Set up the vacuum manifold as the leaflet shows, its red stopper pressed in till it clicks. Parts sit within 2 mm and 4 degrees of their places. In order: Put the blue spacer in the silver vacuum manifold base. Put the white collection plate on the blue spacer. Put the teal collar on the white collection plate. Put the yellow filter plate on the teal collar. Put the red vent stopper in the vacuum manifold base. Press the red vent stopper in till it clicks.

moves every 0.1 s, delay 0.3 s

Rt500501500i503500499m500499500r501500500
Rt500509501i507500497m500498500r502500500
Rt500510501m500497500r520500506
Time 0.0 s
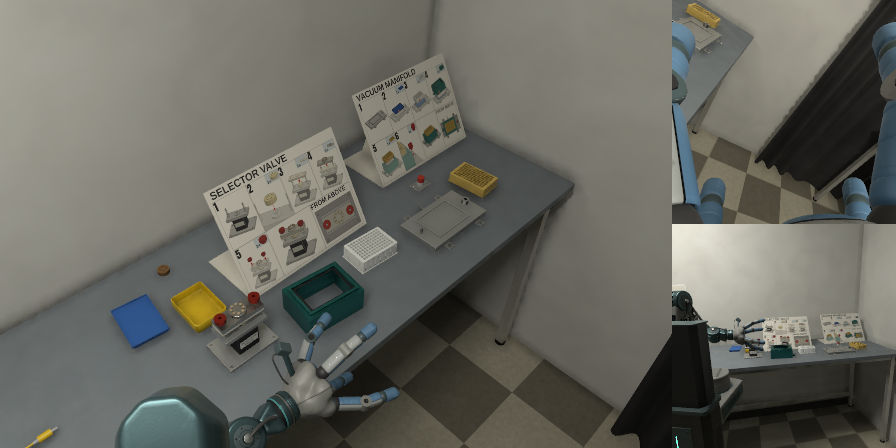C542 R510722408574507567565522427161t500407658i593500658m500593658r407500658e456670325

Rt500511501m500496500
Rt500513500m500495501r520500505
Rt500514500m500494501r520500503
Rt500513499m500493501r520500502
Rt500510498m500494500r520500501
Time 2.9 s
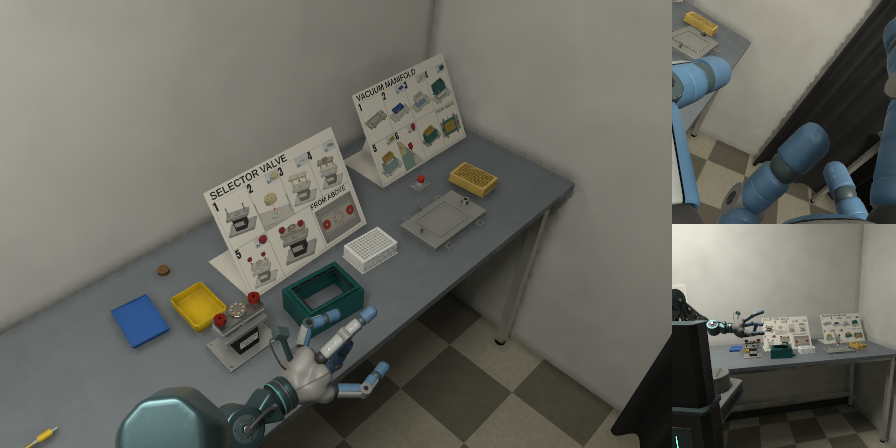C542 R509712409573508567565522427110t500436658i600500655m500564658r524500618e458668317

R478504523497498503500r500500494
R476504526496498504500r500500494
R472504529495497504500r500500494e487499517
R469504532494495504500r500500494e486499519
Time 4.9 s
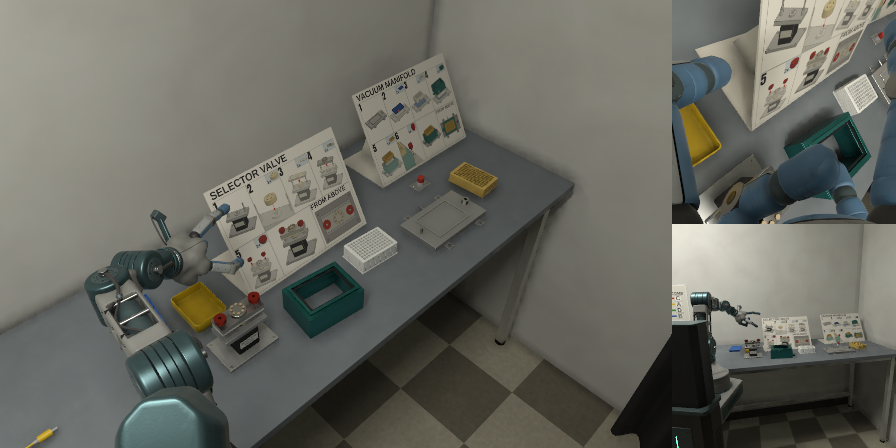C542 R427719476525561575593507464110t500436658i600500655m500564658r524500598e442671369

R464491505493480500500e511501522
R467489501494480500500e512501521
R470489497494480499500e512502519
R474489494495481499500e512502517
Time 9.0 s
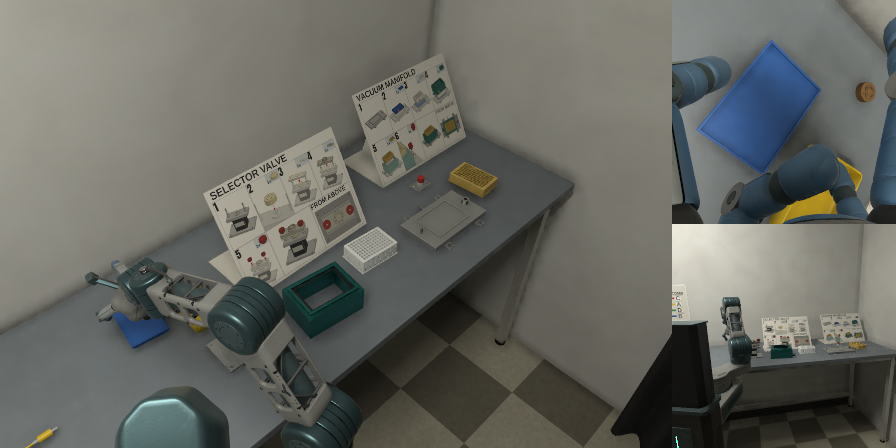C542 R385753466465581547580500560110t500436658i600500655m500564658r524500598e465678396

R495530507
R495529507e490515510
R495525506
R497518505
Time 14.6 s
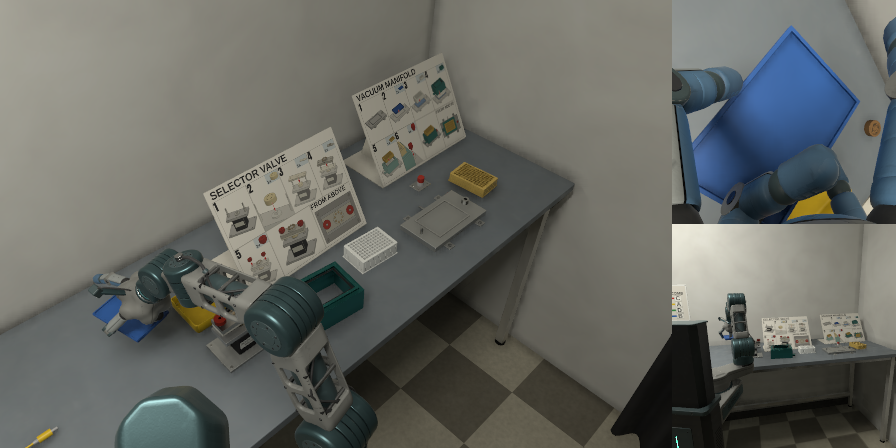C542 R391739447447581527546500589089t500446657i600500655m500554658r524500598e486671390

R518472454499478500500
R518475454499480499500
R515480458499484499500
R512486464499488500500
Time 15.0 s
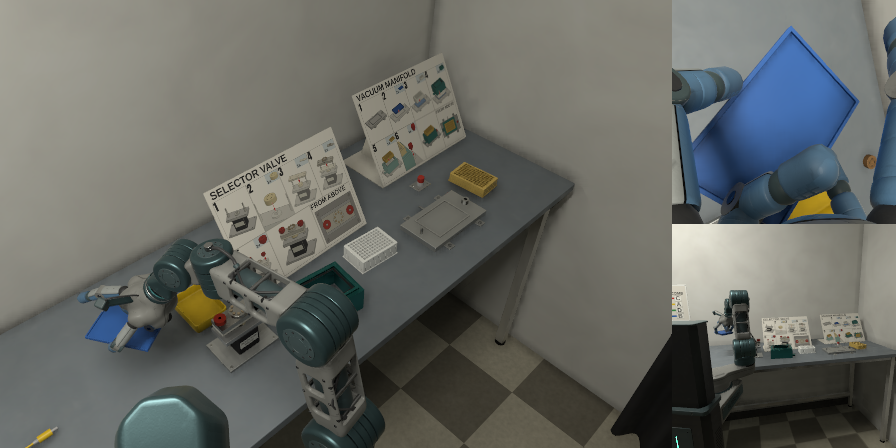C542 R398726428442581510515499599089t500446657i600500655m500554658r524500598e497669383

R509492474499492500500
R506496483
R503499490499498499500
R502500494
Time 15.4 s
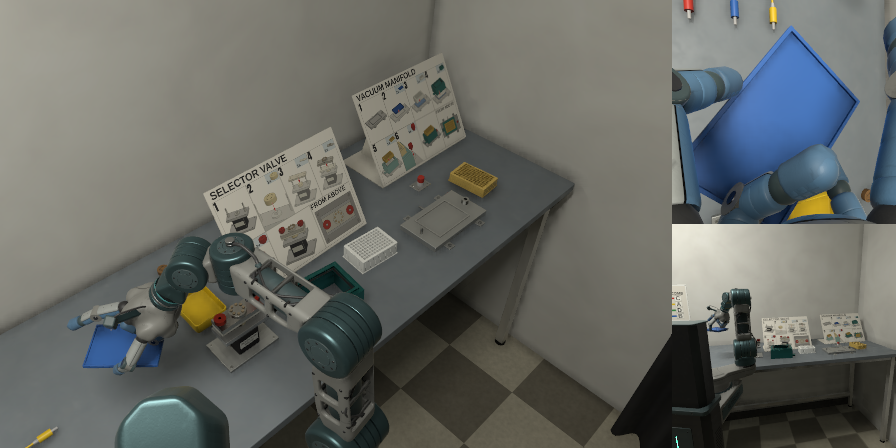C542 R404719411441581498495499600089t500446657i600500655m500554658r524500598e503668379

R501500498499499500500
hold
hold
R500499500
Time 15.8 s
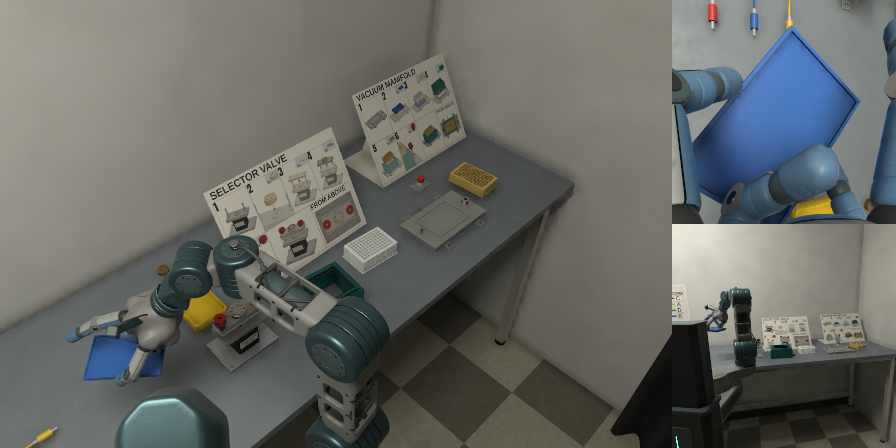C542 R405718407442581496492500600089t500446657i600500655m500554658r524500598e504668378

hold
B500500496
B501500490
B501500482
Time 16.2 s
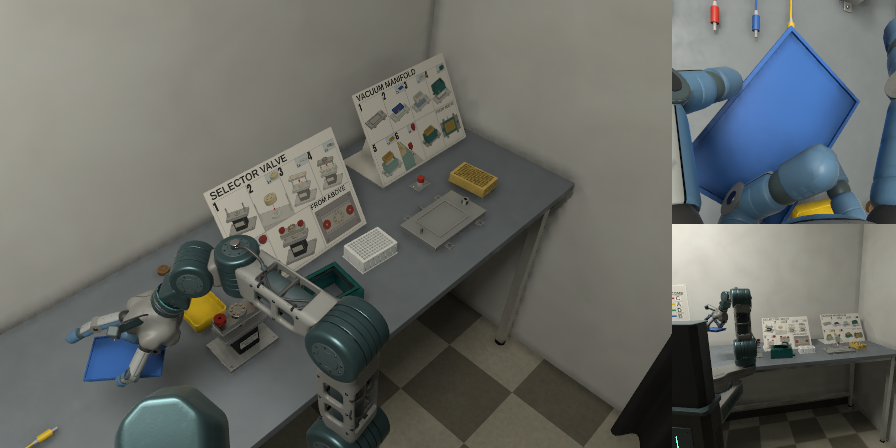C542 R405718407442581495491500600089t500446657i600500655m500554658r524500598e504668378

B502500474
R501500500 B503500467
R501500501 B503500461
B503500455
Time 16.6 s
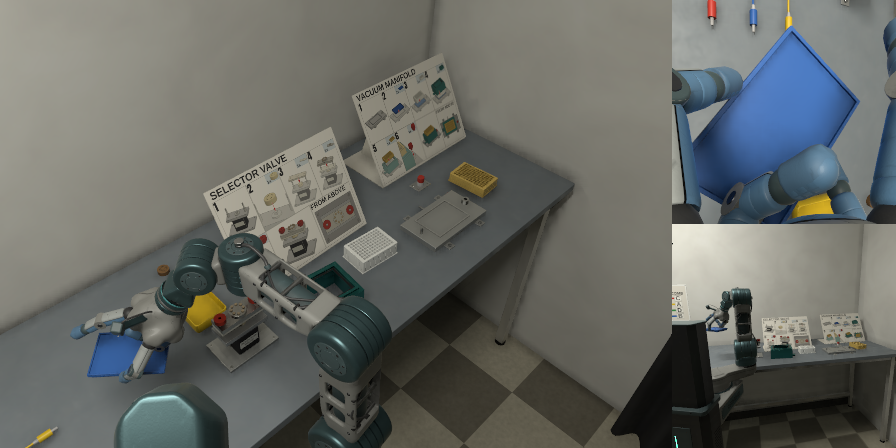C542 R408718411441581497495500600089t500446657i600500655m500554658r524500598e507668378

B503500448
R500499500500501500500 B504500443
R501499500 B505500438
B505500433
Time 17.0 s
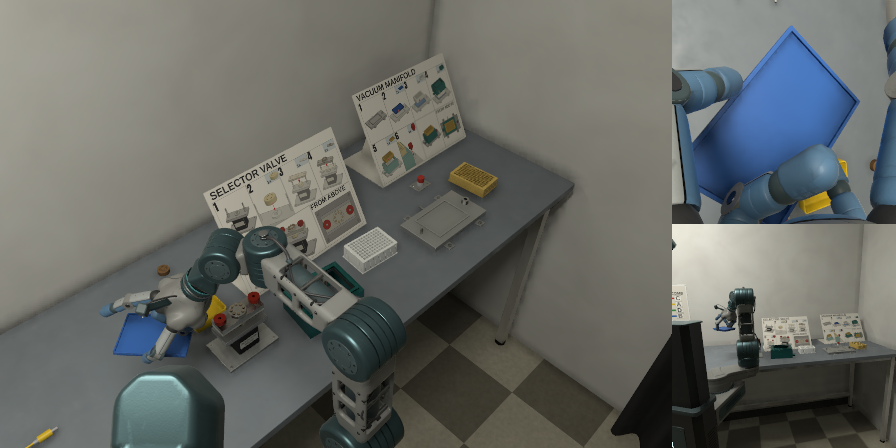C542 R419718423442581504508500600089t500446657i600500655m500554658r524500598e513668378

B505500429
B506500425
R500500501 B506500422
B506500419
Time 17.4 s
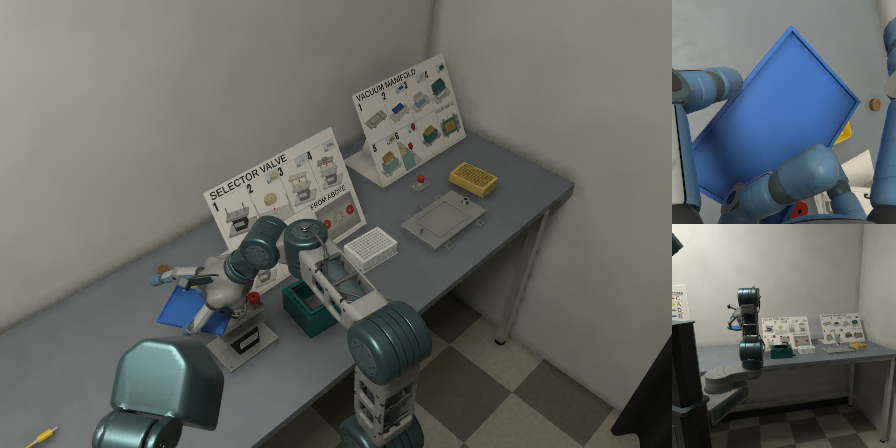C542 R439718438444581516528500596089t500446657i600500655m500554658r524500598e523668375

B506499418
B506499416
B506499416
B506499416
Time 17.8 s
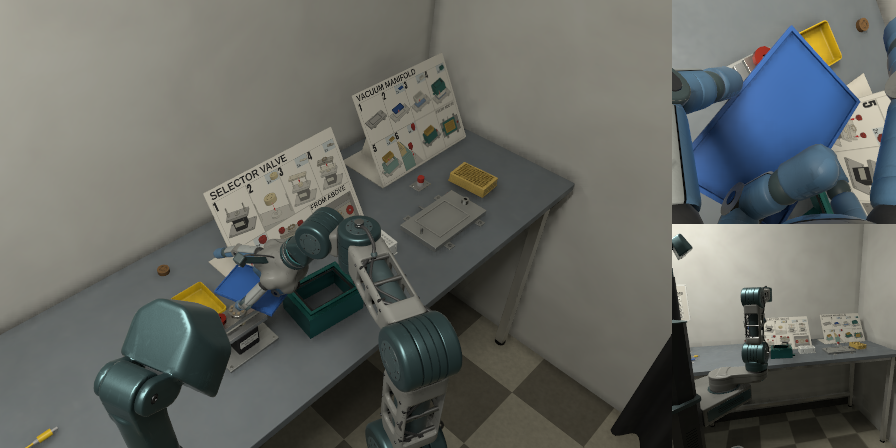C542 R467718451449581529550500587089t500446657i600500655m500554658r524500598e534668370

B506499417
B506499419
B506499421
B506499424
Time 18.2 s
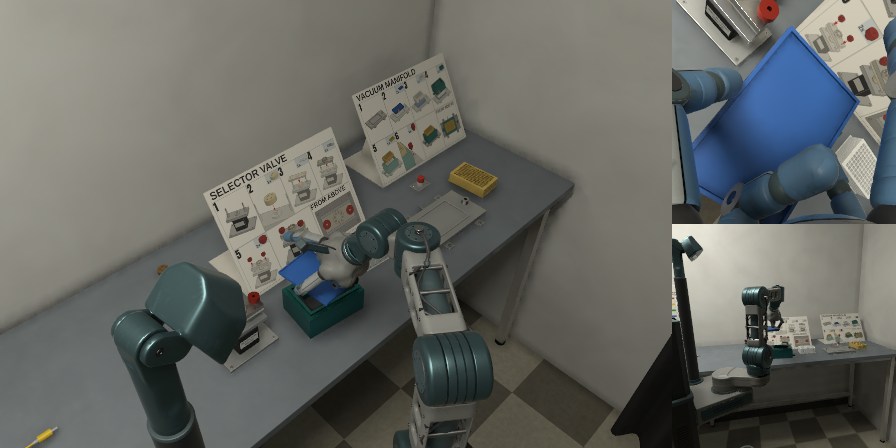C542 R499718458458581541570500572089t500446657i600500655m500554658r524500598e544668362

B505500427
B505500431
B505500435
B504500441
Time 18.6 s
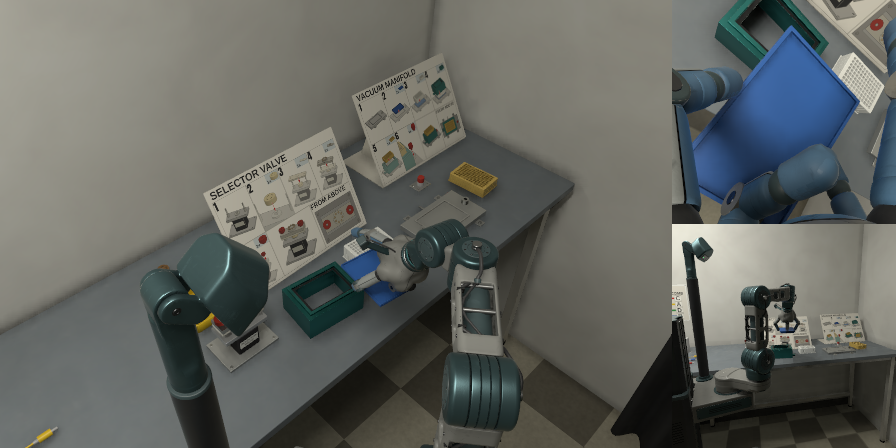C542 R530718456469581550585500553089t500446657i600500655m500554658r524500598e551668353

B504500447
R499499499 B504500452
B503500458
R499500500 B502500465
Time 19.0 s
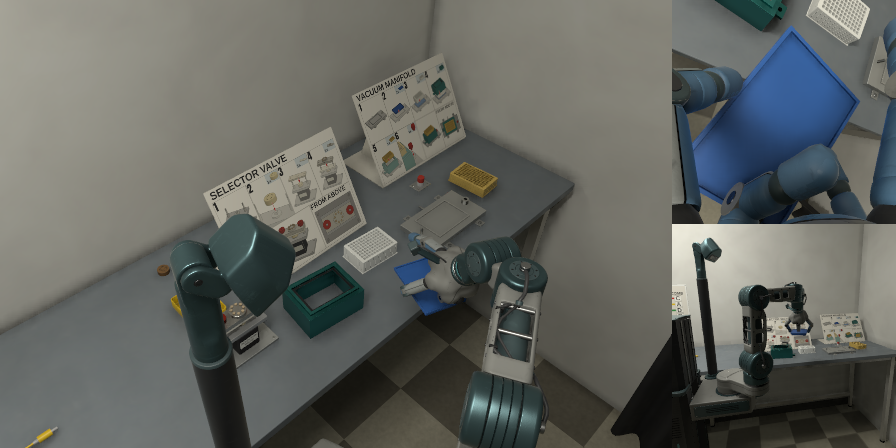C542 R554718449479581555593500536089t500446657i600500655m500554658r524500598e554668345

B502500472
B502500479
B501500486
R499499500 B500500493
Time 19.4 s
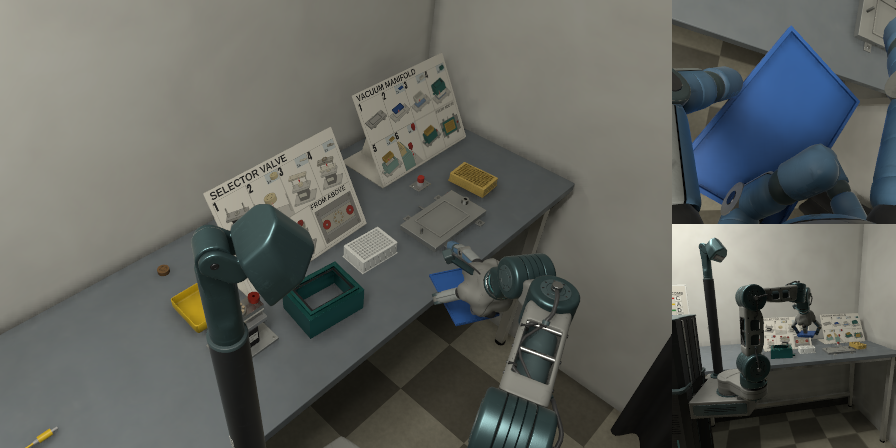C542 R568718443486581557597500524089t500446657i600500655m500554658r524500598e556668339

B502500499
B508500501
B516500501
R501500501500499500500 B523500500
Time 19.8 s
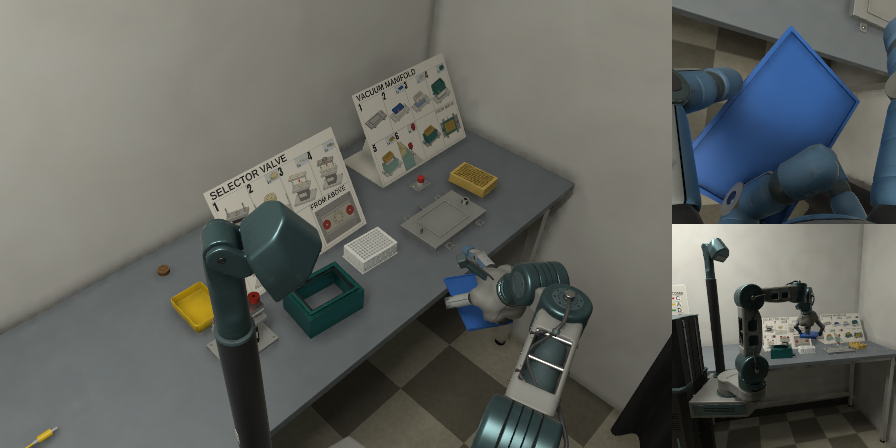C542 R572718440488581557598500521089t500446657i600500655m500554658r524500598e556668338

B530500500
B537500500
B543500500
B549500500
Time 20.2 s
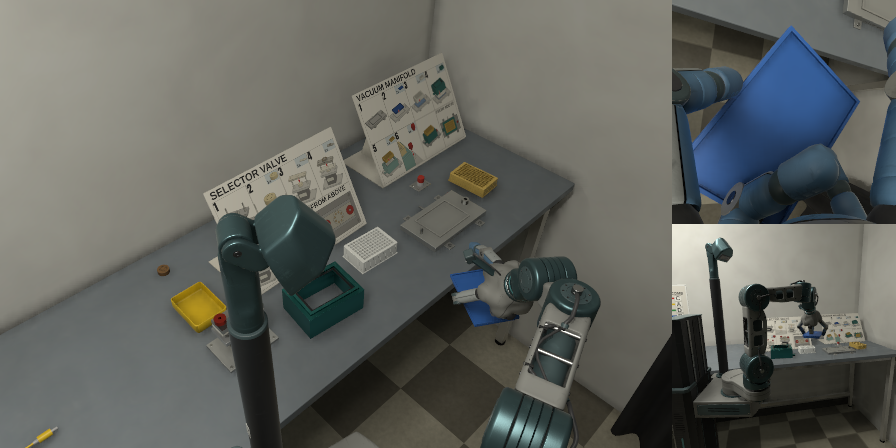C542 R579718445488581557598500521089t500446657i600500655m500554658r524500598e565668343

B554500500
B558500500
B562500500
B566500500
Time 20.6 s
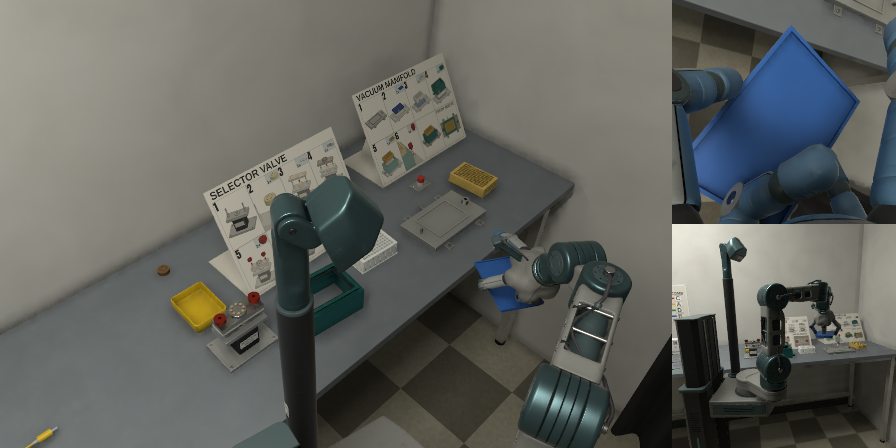C542 R595718455488581557598500521089t500446657i600500655m500554658r524500598e582668355

B569500500
B570500500
B571500500
B571500500
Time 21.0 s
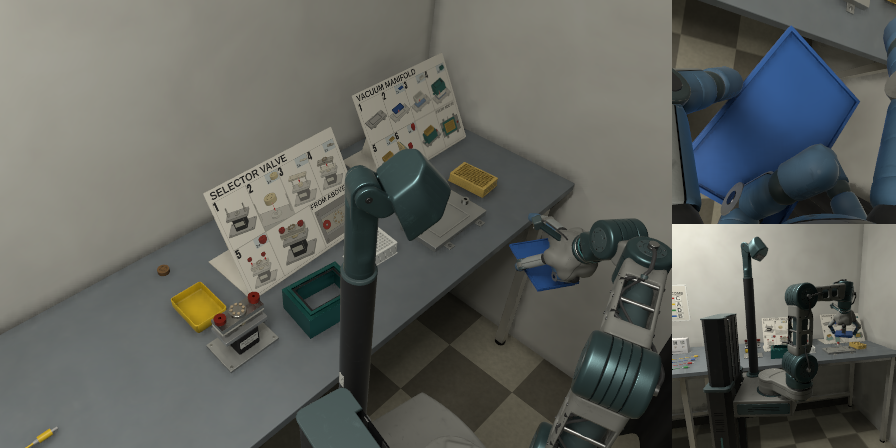C542 R619718470488581557598500521089t500446657i600500655m500554658r524500598e607668370

B571500500
B569500500
B567500500
B564500499
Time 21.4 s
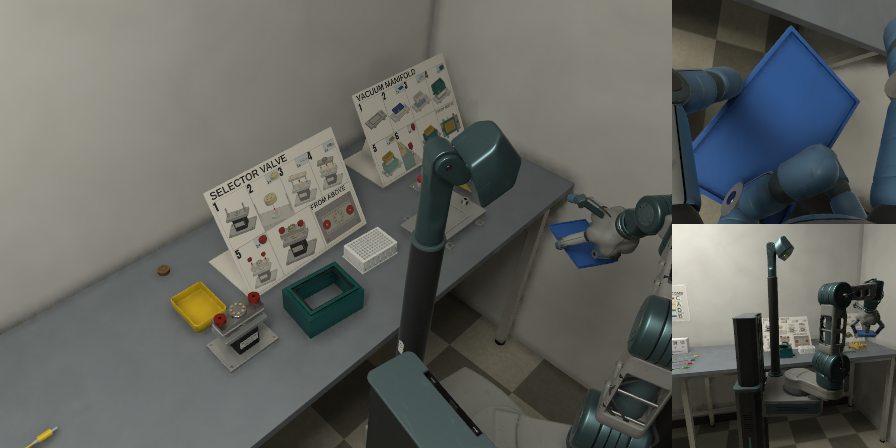C542 R646718487487581557598500521089t500446657i600500655m500554658r524500598e633668386

B560500499
B556500500
B551500500
B545500500
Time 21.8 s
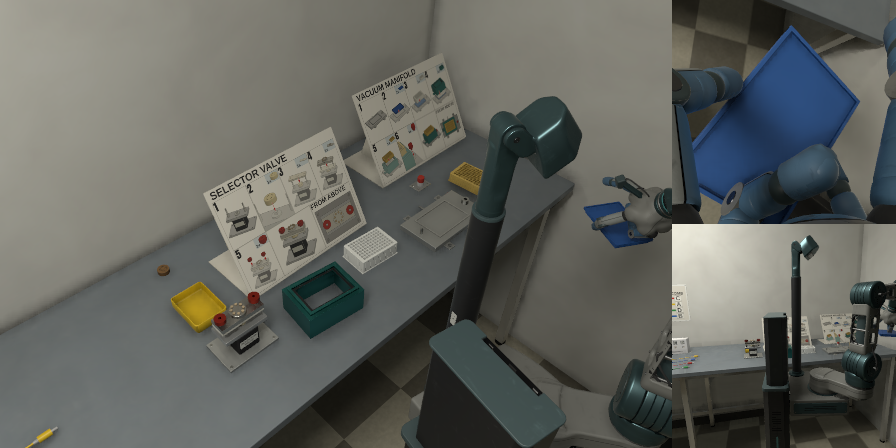C542 R670718502487581557598500521089t500446657i600500655m500554658r524500598e657668401

B539500500
B533500500
B526500500
B518500500
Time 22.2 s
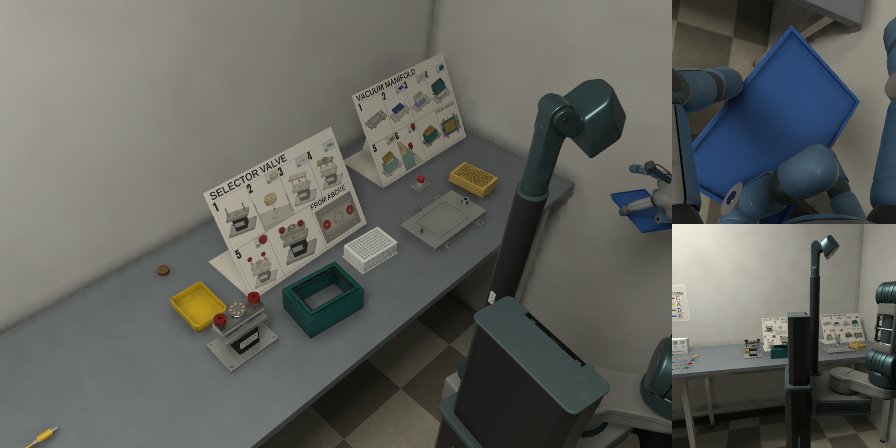C542 R689718513487581557598500521089t500446657i600500655m500554658r524500598e674668412

B511500500
hold
B501500504
B501500510
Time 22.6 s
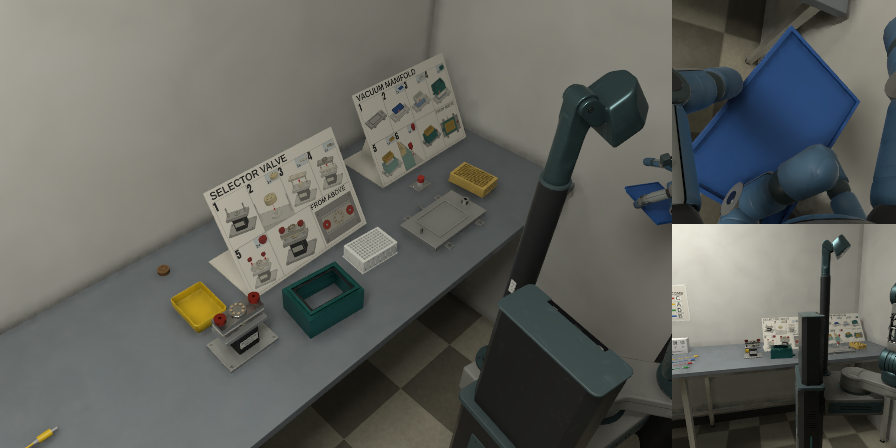C542 R697718519487581557598500521089t500446657i600500655m500554658r524500598e682668417

R500500500 B503500518
B504500524
B505500530
B506500536
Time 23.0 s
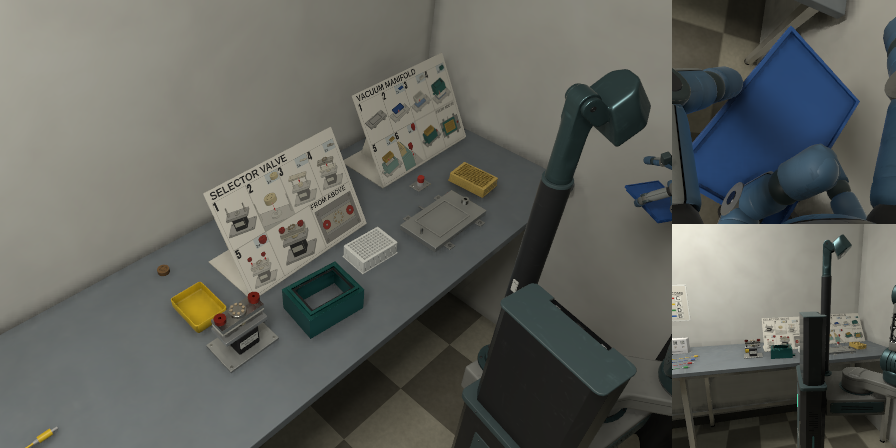C542 R696718520487581557597500523089t500446657i600500655m500554658r524500598e682668418

B508500543
R499500501 B509500548
B509500553
B510500558
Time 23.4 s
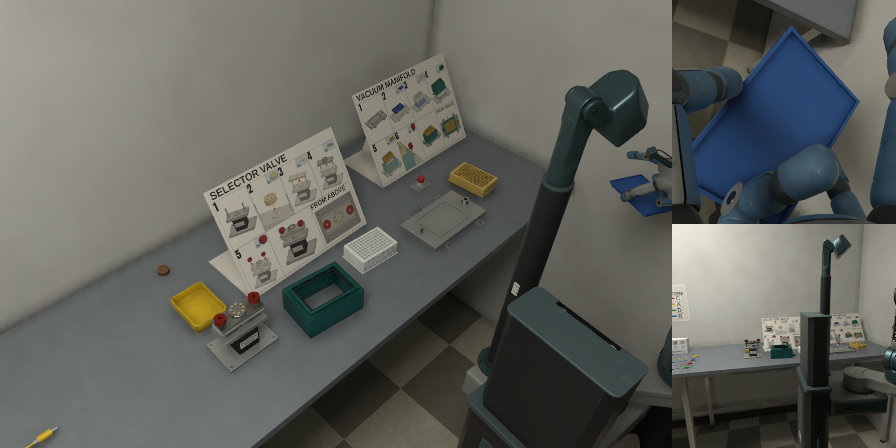C542 R688718528481581556595500532089t500446657i600500655m500554658r524500598e684668426

B511501564
B512501568
B513501571
B514501574
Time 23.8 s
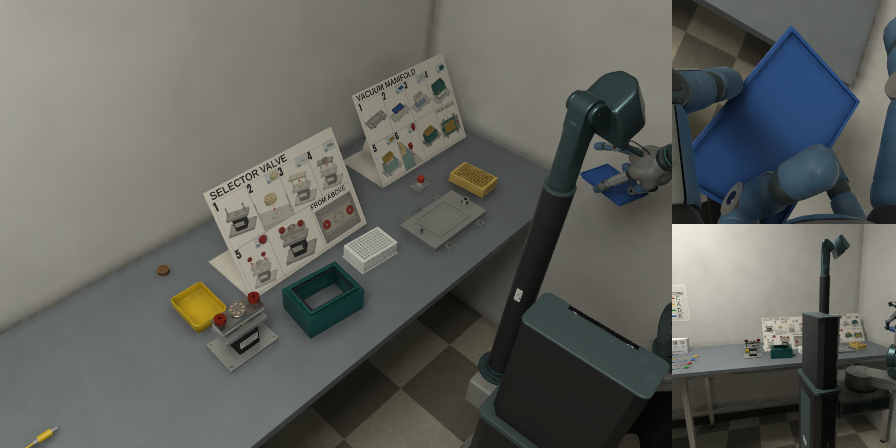C542 R671718539472581552588500548089t500446657i600500655m500554658r524500598e685668438

B514501578
B514501580
B515501582
B515501584
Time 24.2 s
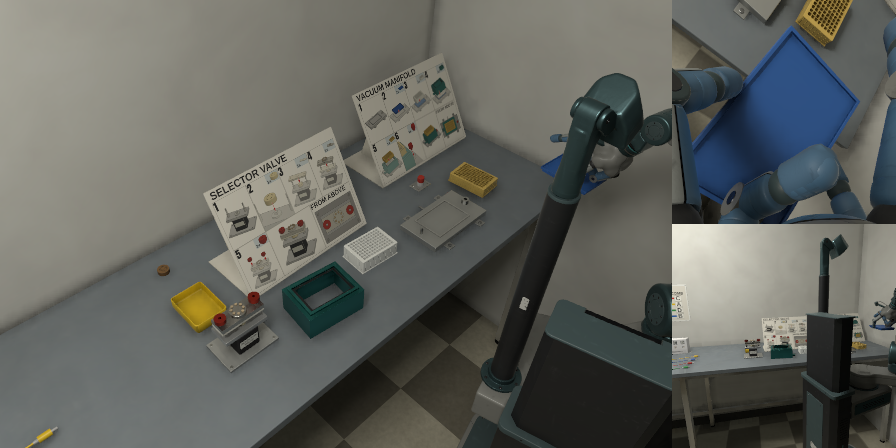C542 R648718549461581544575500566089t500446657i600500655m500554658r524500598e683668454

B515501585
R499499499 B515501585
B515501585
B515501584
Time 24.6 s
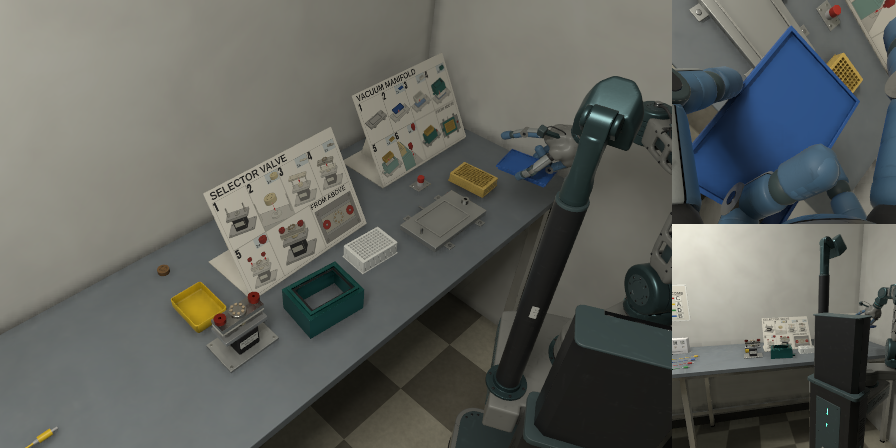C542 R619719554452581533557500583089t500446657i600500655m500554658r524500598e677668471

B515501583
B515501581
B514501579
B513501576
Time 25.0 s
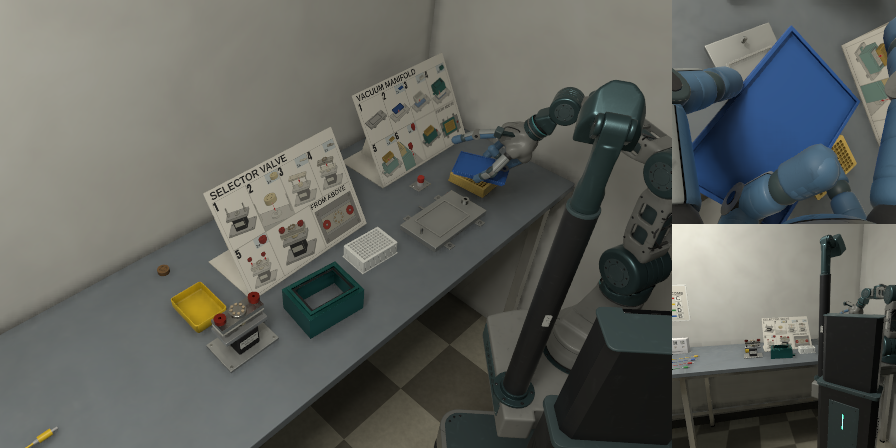C542 R589718552445581520534500594089t500446657i600500655m500554658r524500598e666668486

B513501573
B513501568
B512501564
B510501559
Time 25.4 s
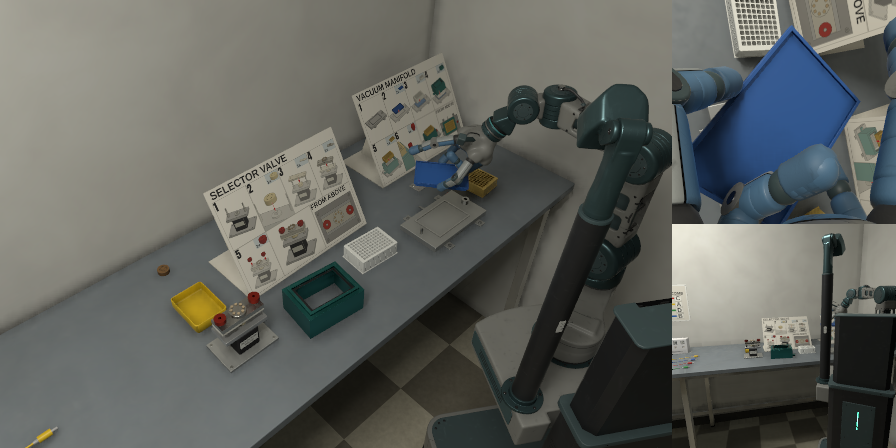C542 R563718543442581506511500599089t500446657i600500655m500554658r524500598e654668497

R501499500 B509501554
B509501549
B508501543
B507501537
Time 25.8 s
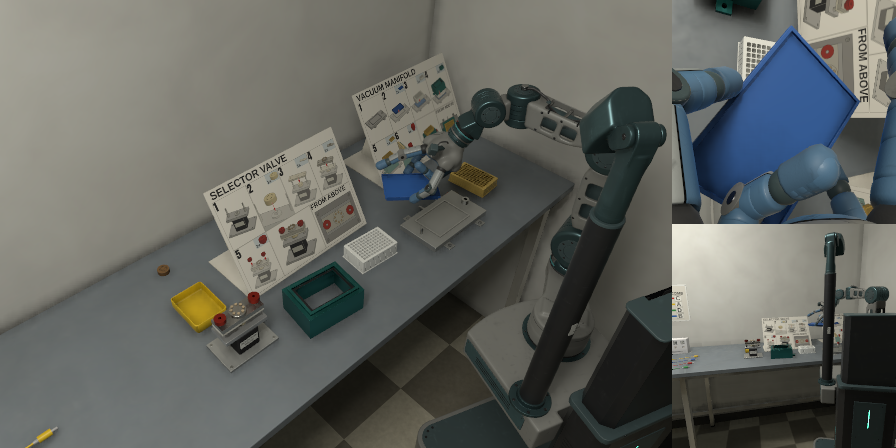C542 R544718531442581495491500600089t500446657i600500655m500554658r524500598e642668503

R501500500 B506501531
B505501525
B503501518
R501499501 B502500512
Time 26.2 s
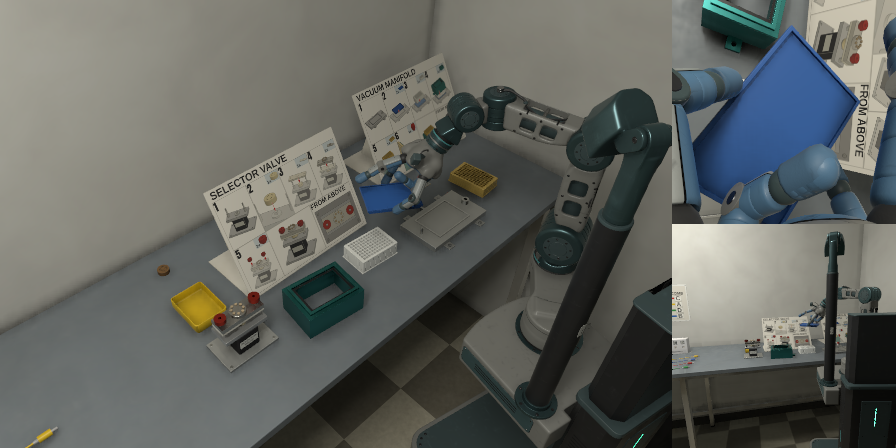C542 R533718521443581488479500598089t500446657i600500655m500554658r524500598e634668506

hold
hold
hold
R507500498
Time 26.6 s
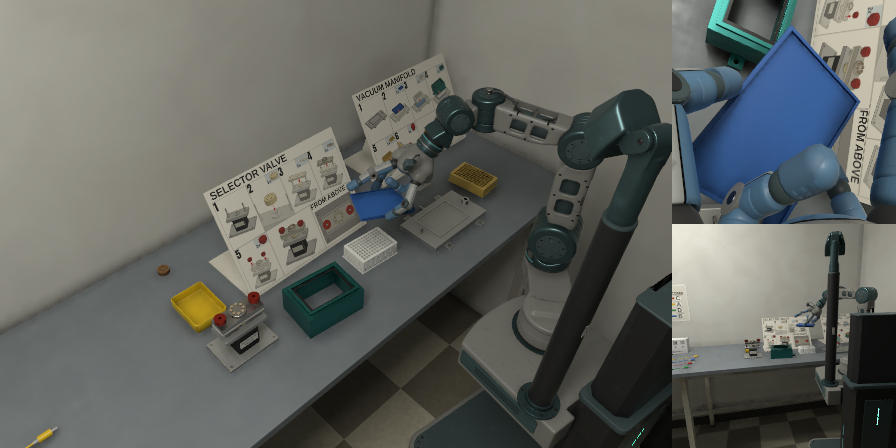C542 R529718518443581485474500597089t500446657i600500655m500554658r524500598e632668507

R516502496500499500500
R526503494500497500500
R533505493500496500500
R541507493500496500500
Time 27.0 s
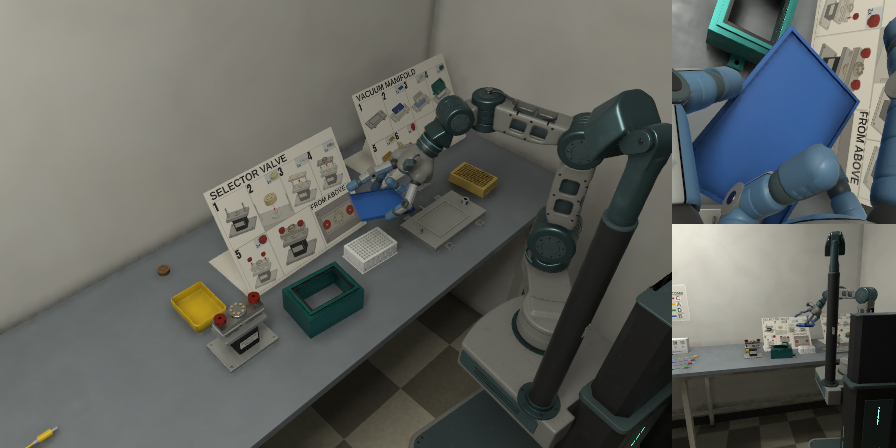C542 R531719517443581485474500597089t500446657i600500655m500554658r524500598e635668506

R548509494500495500500
R554511499500493499500
R557513504499492499500
R558516511499492499500
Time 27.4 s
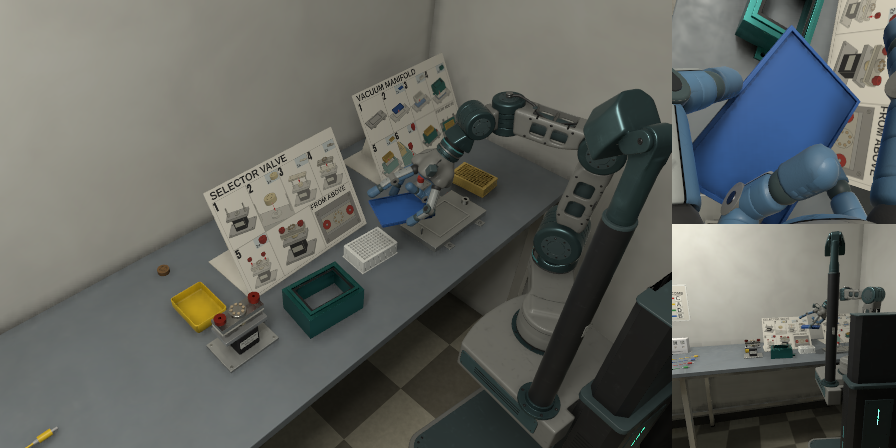C542 R546721514444581482469499595089t500446657i600500655m500554658r524500598e648669499

R556517517499492499500
R551519526499491499500
R546521534500490499500
R539522543500490499500
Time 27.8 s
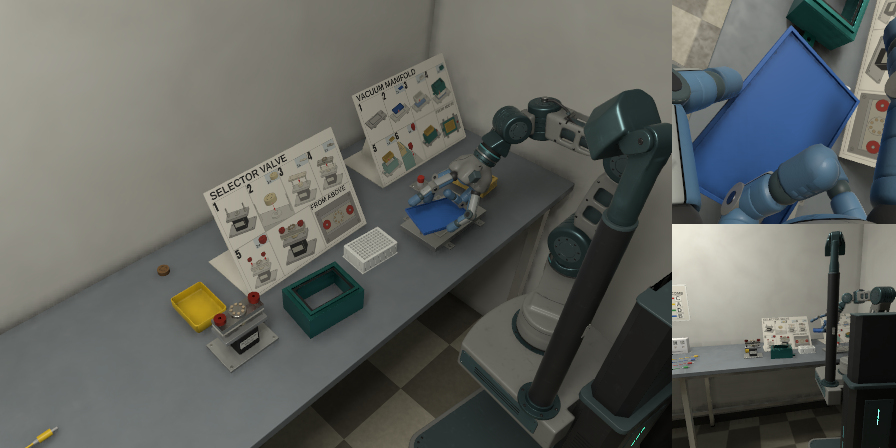C542 R570727517446581476459499591089t500446657i600500655m500554658r524500598e655669491

R531522549500490499500
R521522554500491498500
R513523556500492498500
R505523558500493499500
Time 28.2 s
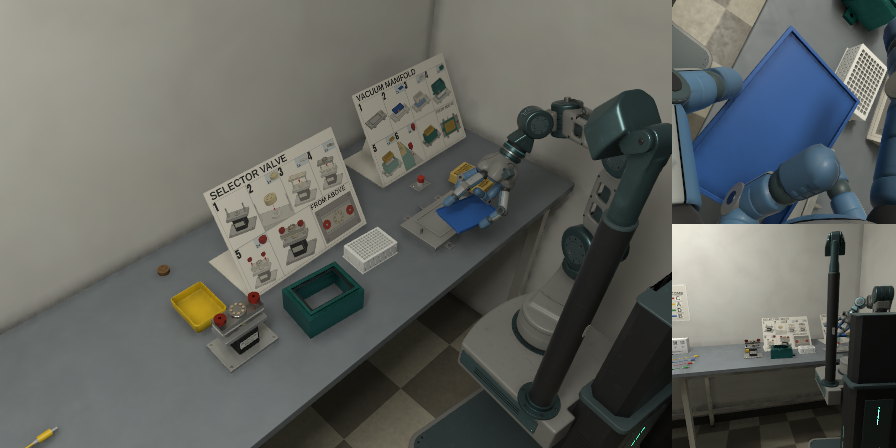C542 R589736531449580469446499584089t500446657i600500655m500554658r524500598e653669504

R499523557500493499500
R495520545500495499500
R492515531501497499500
R493512524501498500500e484509523
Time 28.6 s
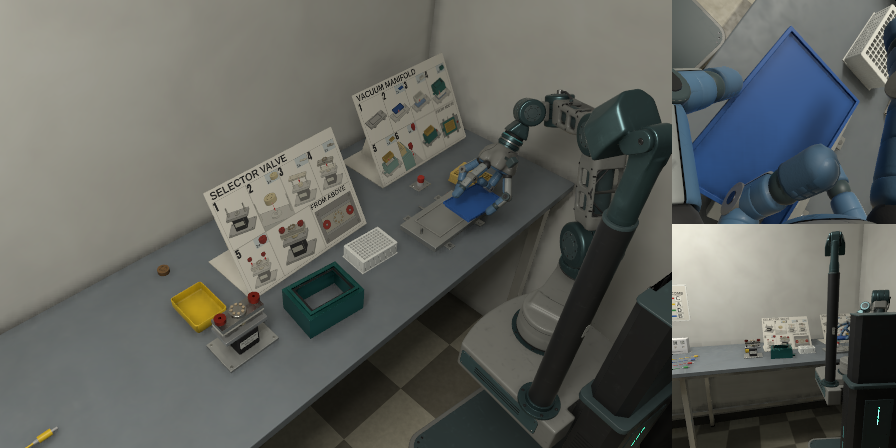C542 R594745555454581462437500577089t500446657i600500655m500554658r524500598e647676531

R492512524501498500500e476504521
R491513520e477502516
R491513513501499499500
R493512506
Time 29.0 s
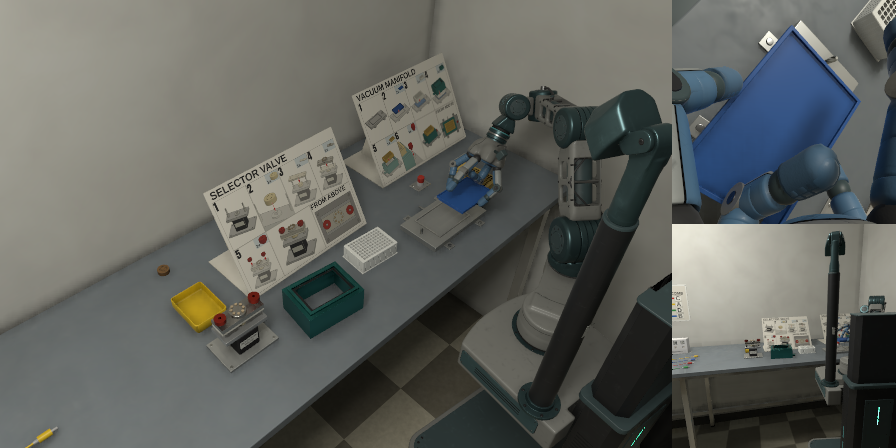C542 R592751568456581460433500574089t500446657i600500655m500554658r524500598e640681544

R494510501
R496507498500500500500
R498504498
R499503499
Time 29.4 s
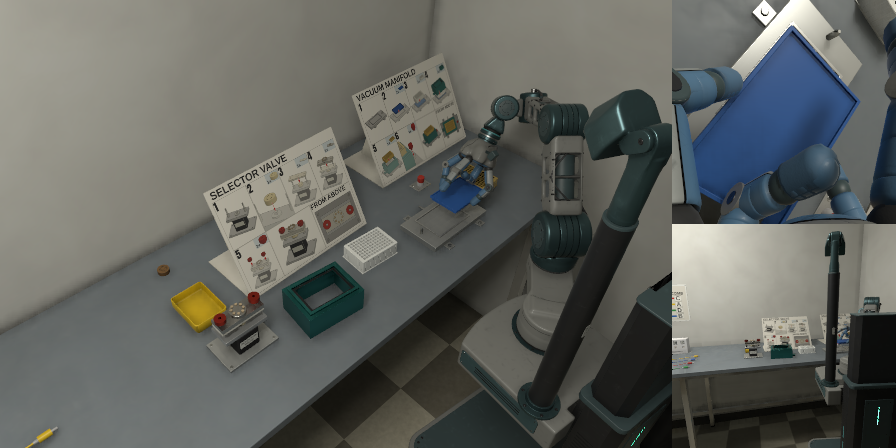C542 R588757573457581460432500573089t500446657i600500655m500554658r524500598e636682546

hold
hold
hold
hold
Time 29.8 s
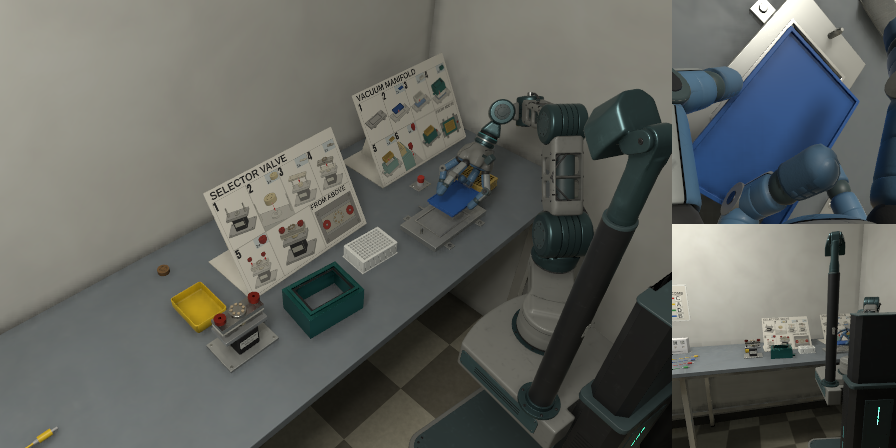C542 R587759572457581459432501573089t500446657i600500655m500554658r524500598e636682546

R496501496
R491503492
R486506489
R483509487501499500500
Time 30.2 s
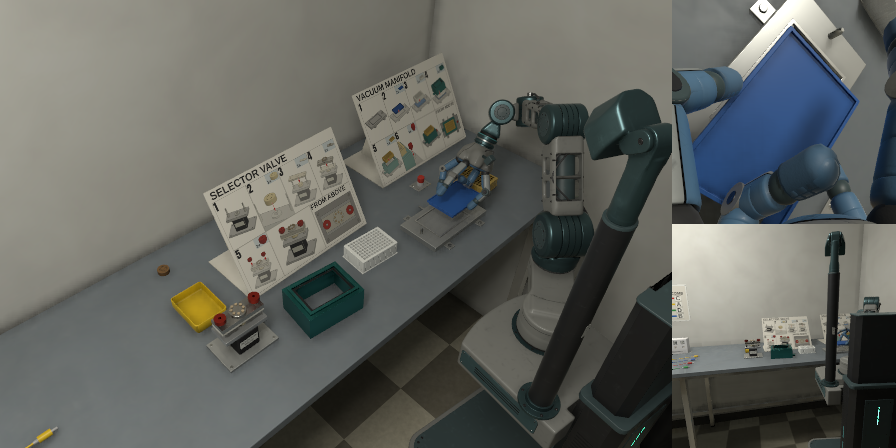C542 R587759572457581460432500573089t500446657i600500655m500554658r524500598e635682545

R486511489
R490512491
R495511496
R497508498
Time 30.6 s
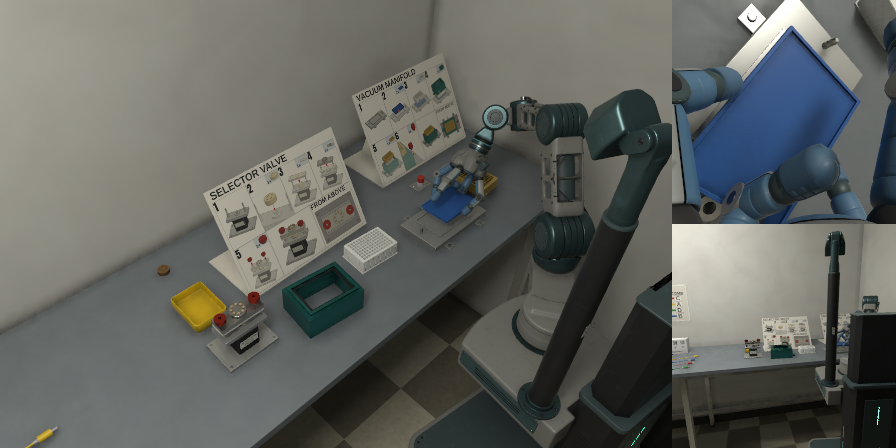C542 R581762567458581460431500572089t500446657i600500655m500554658r524500598e633680542

R499505499
R500503499
R500502500
hold
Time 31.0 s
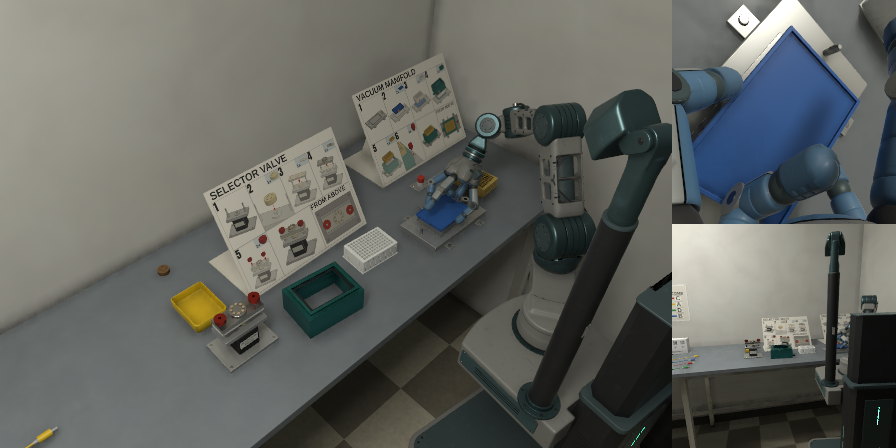C542 R579767565458581460431500572089t500446657i600500655m500554658r524500598e632680542

hold
hold
hold
R501500500
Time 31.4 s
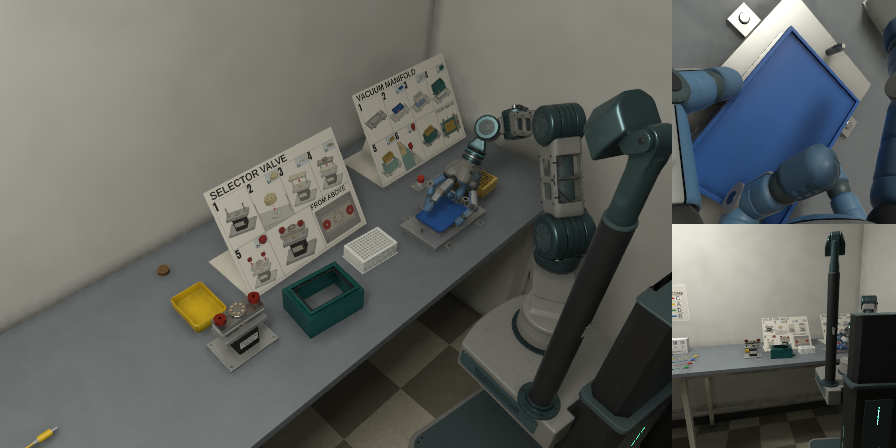C542 R579768565458581460431500572089t500446657i600500655m500554658r524500598e632680542

R501501500500501500500
R501502499
R501503499
R500503500
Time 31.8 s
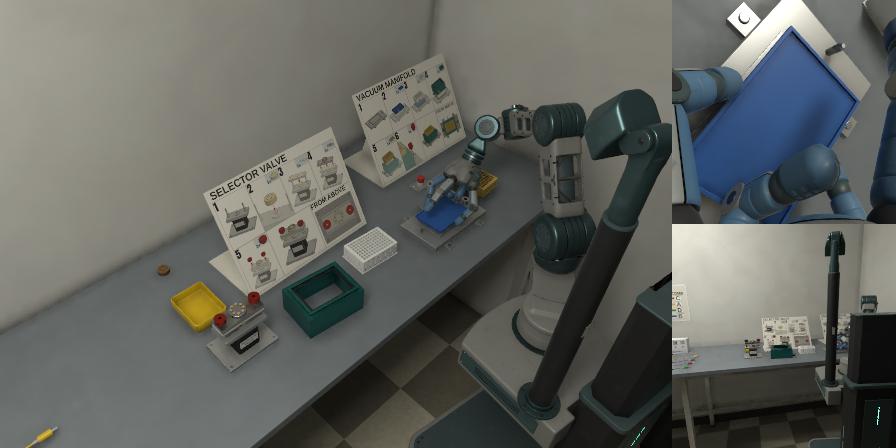C542 R579768565458581460431500572089t500446657i600500655m500554658r524500598e632680542

R500502500
R500502500
R500502500499500501500
hold
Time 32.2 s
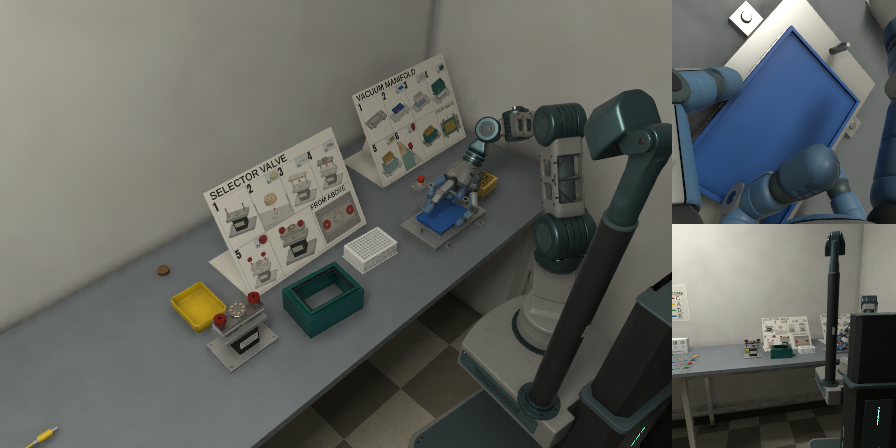C542 R579769565457581460432500573089t500446657i600500655m500554658r524500598e632680542

R500501501
hold
hold
R500500500t500494500m500509500
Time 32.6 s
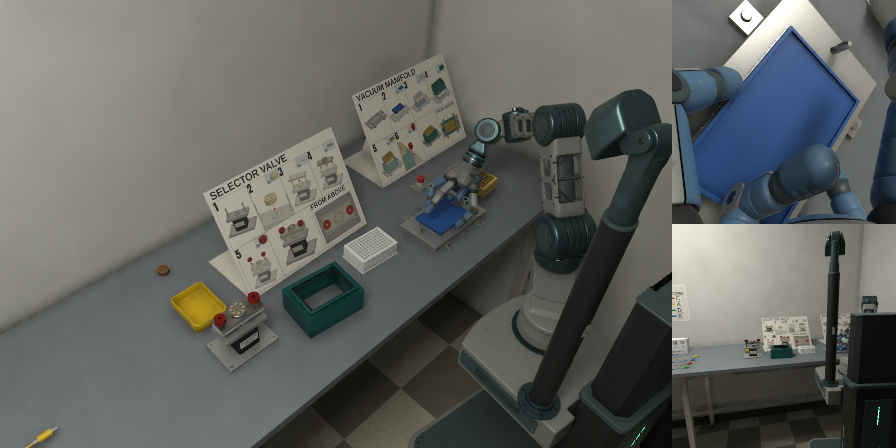C542 R579770565457580459432500573089t500446657i600500655m500554658r524500598e632681543

Rt500490500m500517499
Rt500487500m500519499
Rt500493500m500512499
Rt500501500m500499500
Rt500505501m500493501
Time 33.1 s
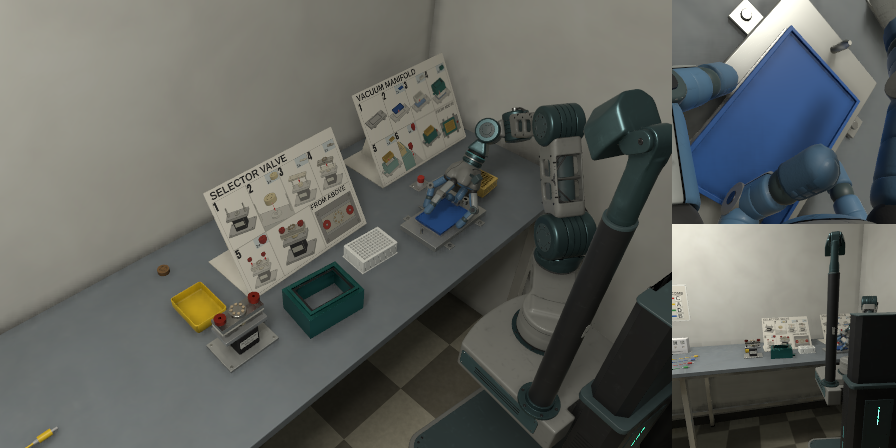C542 R579770565457580459432500573110t500437657i600500655m500566657r524500598e632681543

Rm500492501
Rt500503500
hold
hold
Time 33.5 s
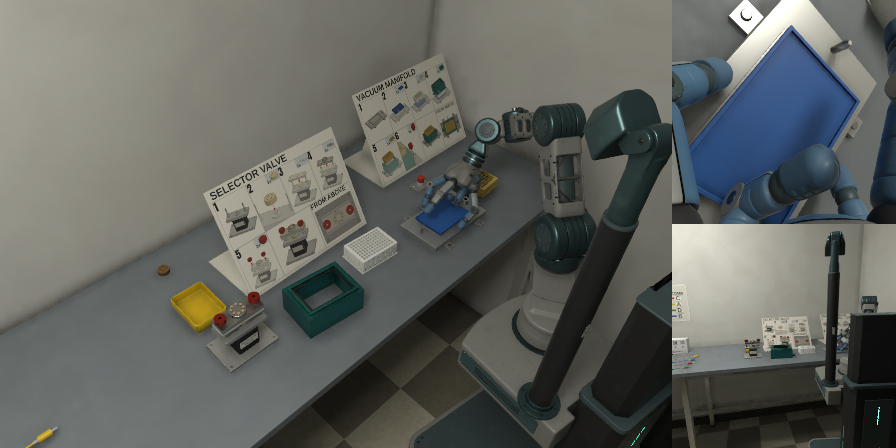C542 R579770565457580459432500573107t500439658i600500655m500565658r524500598e632681543

hold
R500489500
R500477499500501500500
R496472495500505500500
R490472489500510500500
